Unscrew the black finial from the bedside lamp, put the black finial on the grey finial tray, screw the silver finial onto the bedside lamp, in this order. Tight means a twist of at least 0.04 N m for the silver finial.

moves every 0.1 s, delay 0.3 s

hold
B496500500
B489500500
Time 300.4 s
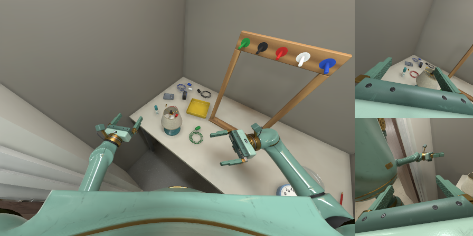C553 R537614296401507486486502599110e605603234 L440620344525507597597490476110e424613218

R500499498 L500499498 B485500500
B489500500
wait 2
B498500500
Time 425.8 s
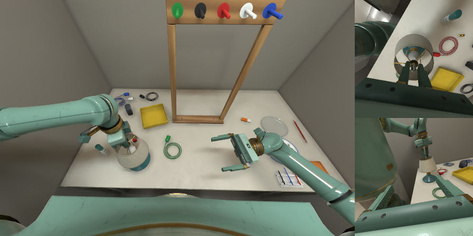C553 R537613291401507486486502599110e618591234 L446618306500600500451500587020e379557279

L500499500500444500500
L500499500500445500500
L500500500500450501500
L500500499500470501500
L500499500500489500500
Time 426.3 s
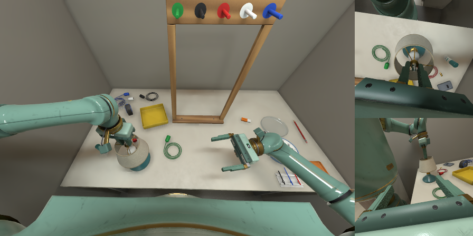C553 R537613291401507486486502599110e618591234 L446618306500600500400500502020e379554280

hold
L500500500500500500494
hold
L500500499
L500499499500501500495
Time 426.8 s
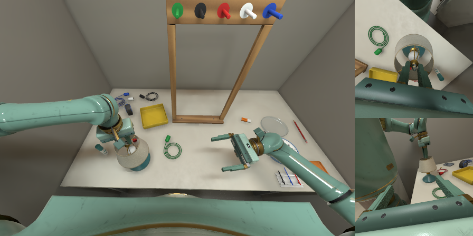C553 R537613291401507486486502599110e618591234 L446617306500600500406500465020e379553281

hold
L500499500500500500496
hold
hold
L500500500500505500500
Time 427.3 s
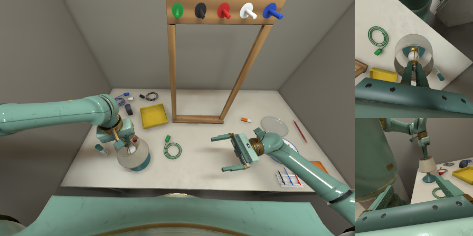C553 R537613291401507486486502599110e618591234 L446618305500600500406500466012e379553281

L500500500500525499500
L500501500500545499500
L500501500500554500500
L500501500500556500500
L500501500500556499500
L500501500500555499500e500508497
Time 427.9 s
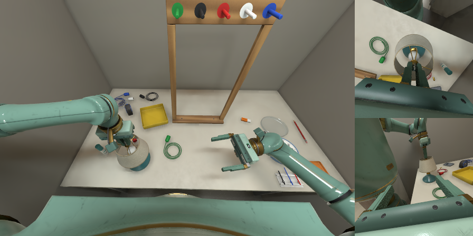C553 R537613291401507486486502599110e618591234 L446618306500600500400500500011e379554280

L500501500500556500500
L499501500501556500500
L499501500500556499500
L499501500500556500500
L500501500500556500500
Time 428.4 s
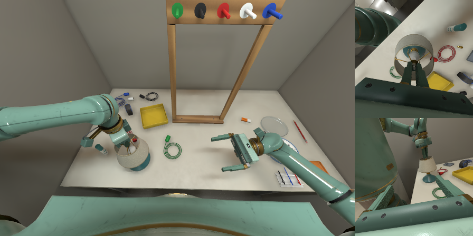C553 R537613291401507486486502599110e618591234 L446618306500600500449500586011e379557280

L499501500500555500500
L499501500500555499500
L500501501500556499500
L500501501501556499500
L500501501501556499500
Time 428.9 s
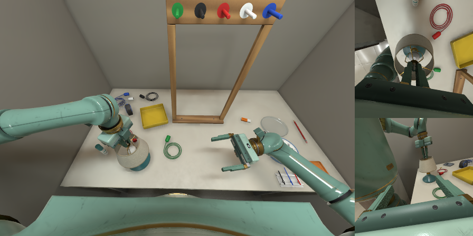C553 R537613291401507486486502599110e618591234 L446618305500600500547500588011e379559279

L500501500501556500500
L500501501501555500500
L500501501500555499500
L500501501500556499500
L500501501500556499500
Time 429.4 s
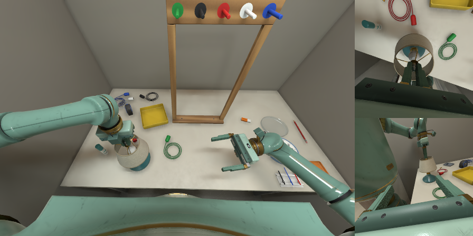C553 R537613291401507486486502599110e618591234 L446618305500600500600500504011e379561278

L500501500500550500500
L501501501501531500500e501507498
hold
L500501500
hold
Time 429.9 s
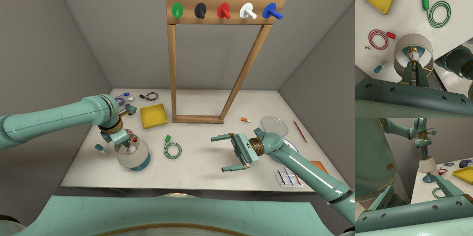C553 R537613291401507486486502599110e618591234 L446618305499600500558500418011e380564277

L500500500500500500500
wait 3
L500500500500500500510
L500500500500500500509
hold
hold
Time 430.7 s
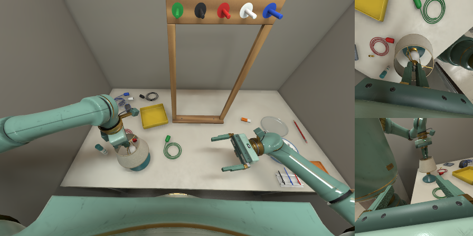C553 R537613291401507486486502599110e618591234 L446618305500600500549501413011e380565277

L500499500500497500500
L500500500500479500500
L501500500500458500500
L500500500500447500500
L500500500500444500500
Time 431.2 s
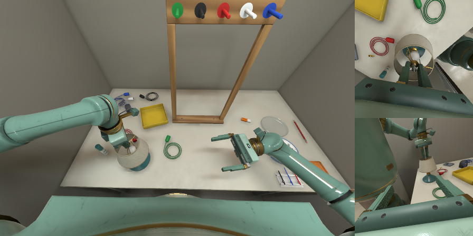C553 R537613291401507486486502599110e618591234 L446618305500600500550501414020e380565277

L500500500500444500500
L500499499500444501500
L500499500500444501500
L500500499500445500500
L500499500500444500500
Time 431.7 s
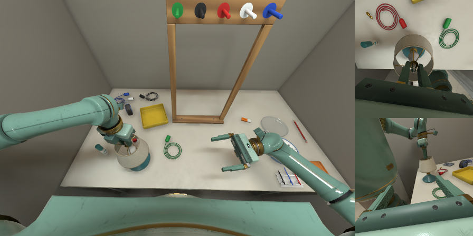C553 R537613291401507486486502599110e618591234 L446618306500600500599500487020e379562277

L499499499499444500500
L500499500499444500500
L500500500500445501500
L500500500500445501500
L500499499500445500500
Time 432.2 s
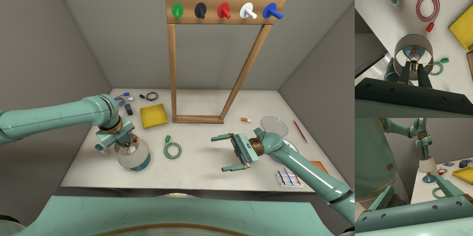C553 R537613291401507486486502599110e618591234 L446618306500600500562500579020e379559278

L500499499500444500500
L500499500500444501500
L500499500500444501500
L500500500500444500500
L500500499500444500500
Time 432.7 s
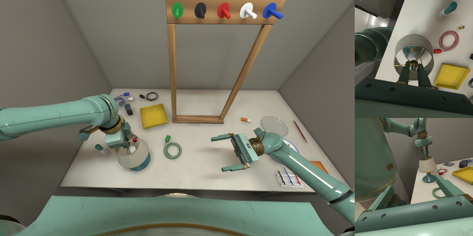C553 R537613291401507486486502599110e618591234 L446618305500600500464500593020e379557279

L500499500500444500500
L500499500500445500500
L500500500500447500500
L500499500500465500500
hold
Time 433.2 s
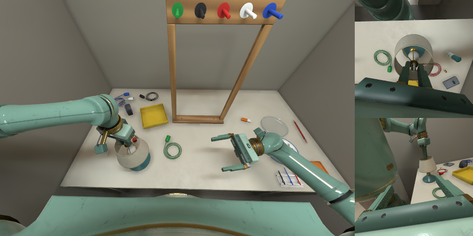C553 R537613291401507486486502599110e618591234 L446617306500600501401500516020e379554280

L500500499500498500500
L500500499500500500494
hold
hold
L500500500500500500495
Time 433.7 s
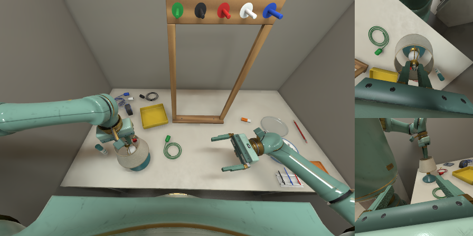C553 R537613291401507486486502599110e618591234 L446617306500600500406500465020e379553281

hold
L500500500500500500496
hold
hold
L500500500500503500500
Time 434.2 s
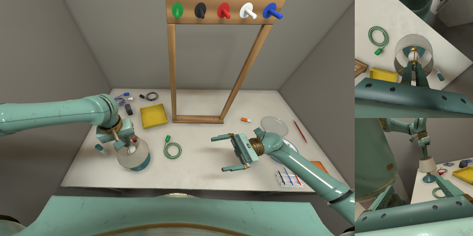C553 R537613291401507486486502599110e618591234 L446617306500600500406500465011e379553281

L500500500500521500500
L500501500500542500500
L500501500500553499500
L500501500500555499500
L500501500500555500500
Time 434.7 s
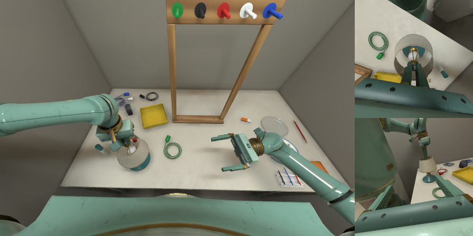C553 R537613291401507486486502599110e618591234 L446617306500600500401500486011e379553281

L500501500500556500500
L500502500500556499500
L500502500500556499500
L500501500500556500500
L500501500500556500500
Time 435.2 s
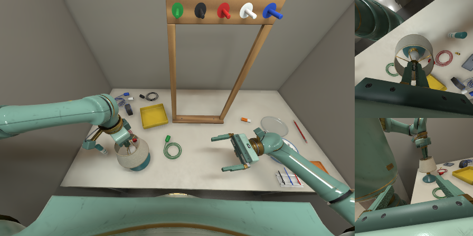C553 R537613291401507486486502599110e618591234 L446617306500600500436500577011e379555280

L500501500500556499500e500509496
L500501500500556499500
L500501500500556499500
L500501500501556500500
L500501500501556499500
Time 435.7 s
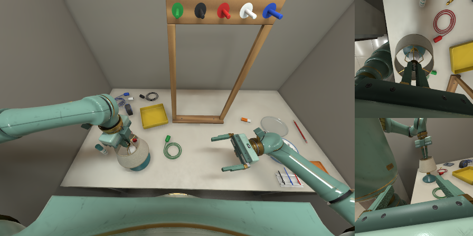C553 R537613291401507486486502599110e618591234 L446618305500600500534500594011e379558279

L500501501500556499500
L500501501500555499500
L500501501500555500500
L500501500501556499500
L500501500500556499500
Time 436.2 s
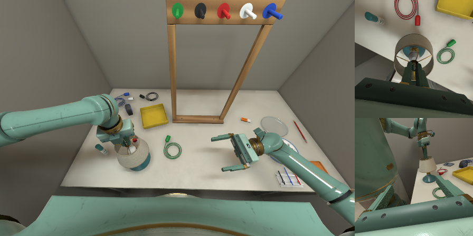C553 R537613291401507486486502599110e618591234 L446618306500600500598500519011e379561278

L500501501500556499500
L500501501500554499500
L501501501500535499500
L501501500500514500500
hold
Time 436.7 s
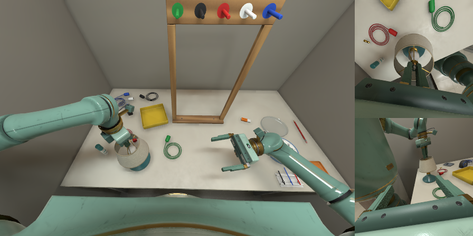C553 R537613291401507486486502599110e618591234 L446618306500600500567500426011e379563277

hold
L500500500500500500500
hold
hold
hold
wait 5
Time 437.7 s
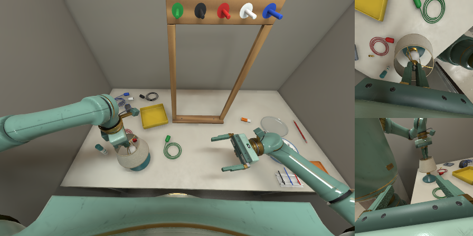C553 R537613291401507486486502599110e618591234 L446618305499600500549500413011e380564277

L500500500500500500510
L500500500500500500509
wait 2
L500500499500487500500
L500500500500465500500
L500500500500450500500
L500500500500445500500
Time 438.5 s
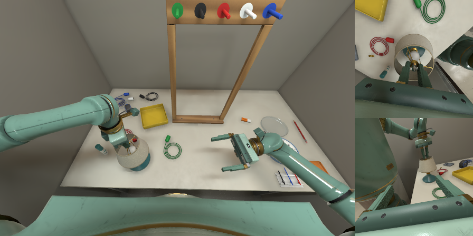C553 R537613291401507486486502599110e618591234 L446618305499600500549500413020e380564277

L500500500500444500500
L500499500500444501500
L500499500500444501500
L500500500500444501500
L500500500500445501500
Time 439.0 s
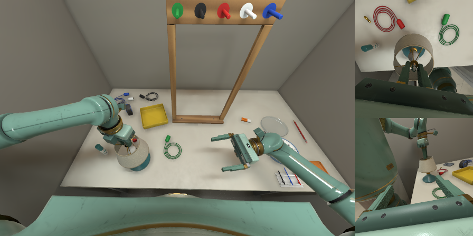C553 R537613291401507486486502599110e618591234 L446618305500600500598500479020e379562277

L500499499500445500500
L500499499500444500500
L500499500500444501500
L500499500500444501500
L500500500500444500500
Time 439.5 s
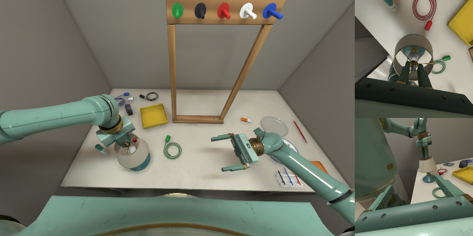C553 R537613291401507486486502599110e618591234 L446618306500600500568500573020e379559279

L500500499500444500500
L500499499500445500500
L500499500499445500500
L500499500499444501500
L500500500500444501500
